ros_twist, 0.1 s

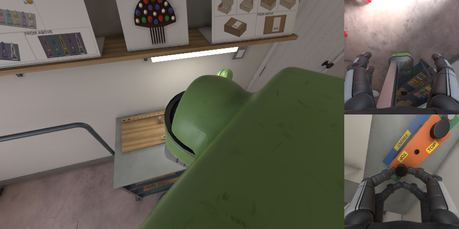R 122 -797 954, 1 0 -100, 91 -40 0, 20, tips 18 -18 146, 18 18 146, -18 6 142, -18 -6 142. L 47 569 1060, 0 0 -100, 100 -9 0, 126, tips 18 74 147, 18 -74 147, -18 -74 147, -18 74 147. Base. Head -60 52. Camera 68 -68 1662, 31 -54 -78, -87 -50 0

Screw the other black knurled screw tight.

right_twist: {linear: {x: -0.030, y: 0.030, z: 0.000}, angular: {x: -0.01, y: 0.00, z: -2.26}}
right_gripper: {position: 0.005}
right_thumb: {thumb_x: 0.000, thumb_y: 0.000, thumb_z: 0.000}
right_index: {index_x: 0.000, index_y: 0.000, index_z: 0.000}
right_middle: {middle_x: 0.000, middle_y: 0.000, middle_z: 0.000}
right_ring: {ring_x: 0.000, ring_y: 0.000, ring_z: 0.000}
left_twist: {linear: {x: 0.000, y: 0.000, z: 0.000}, angular: {x: 0.00, y: 0.00, z: 0.00}}
left_gripper: {position: 0.126}
left_thumb: {thumb_x: 0.000, thumb_y: 0.000, thumb_z: 0.000}
left_index: {index_x: 0.000, index_y: 0.000, index_z: 0.000}
left_middle: {middle_x: 0.000, middle_y: 0.000, middle_z: 0.000}
left_ring: {ring_x: 0.000, ring_y: 0.000, ring_z: 0.000}
cmd_vel: {linear: {x: 0.000, y: 0.000}, angular: {z: 0.00}}
head: {pan: 0.00, tilt: 0.00}
